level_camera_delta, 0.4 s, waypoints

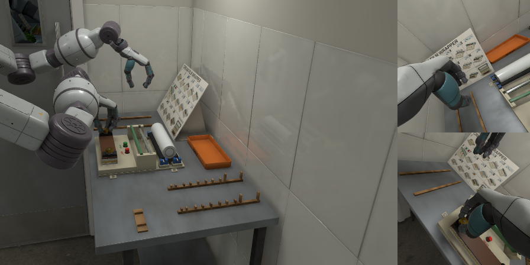R -365 584 1382, -1 100 1, 74 0 67, 16, tips 20 40 153, 34 76 154, 9 77 154. L -251 442 1580, 0 100 -1, -95 -1 -30, 41, tips 21 -27 153, 33 -88 154, 9 -89 154. Base. Camera 1476, 2 39 92, 100 -5 0

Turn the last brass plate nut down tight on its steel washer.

R502499499498558499485t505529489i497487495m499487494 L501501500500500500499t500500500i500500500m500500500 B500500500
